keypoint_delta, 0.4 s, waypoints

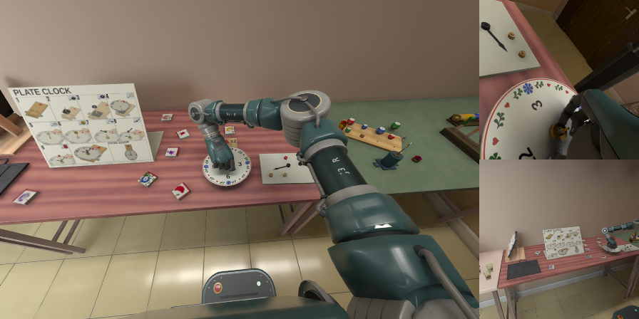R -52 509 368, 0 100 1, 53 1 -85, 9, tips 17 29 107, 19 63 108, 7 44 65, -9 41 58, -21 40 53. Base. Head -5 52. Camera 544, 0 79 62, 100 0 0

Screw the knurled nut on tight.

R502499504524499507473499492t500499500i500501500m500500501r500499501l500501500 B500500500
